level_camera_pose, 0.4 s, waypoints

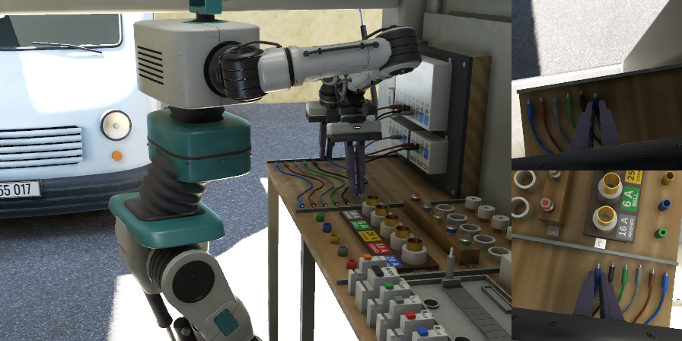R 249 506 1499, 5 97 -24, -99 0 -17, 10. L 204 503 1809, -3 97 23, 99 0 13, 10. Base. Camera 540, 0 29 96, 100 1 0
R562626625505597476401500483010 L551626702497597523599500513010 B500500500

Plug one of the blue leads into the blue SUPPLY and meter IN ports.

R563613627512598483414501449000 L553603695506600506596496472000
